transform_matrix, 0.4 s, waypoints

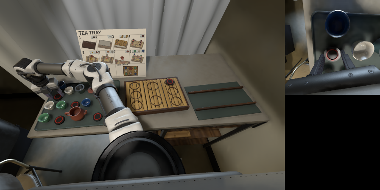R 675 494 26, 0 1 -100, 31 -95 -1, 48. Base. Camera 242 -5 598, 58 -4 -82, -6 -100 0
matrix: 0.951 0.311 0.004 0.675 0.311 -0.950 0.012 0.494 0.007 -0.011 -1.000 0.026; gripper: 0.048
base: 0.000 0.000 0.000

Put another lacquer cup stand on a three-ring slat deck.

matrix: 0.952 0.305 0.005 0.675 0.305 -0.952 0.009 0.494 0.008 -0.007 -1.000 0.026; gripper: 0.031
base: 0.000 0.001 0.000
